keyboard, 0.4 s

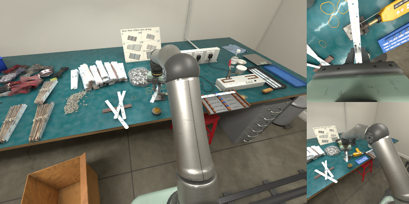R 21 534 652, 1 100 -2, 95 -1 -31, 20. Base. Camera 641, 0 70 72, 100 0 0

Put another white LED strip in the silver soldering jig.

> d107 w7 e15 x20
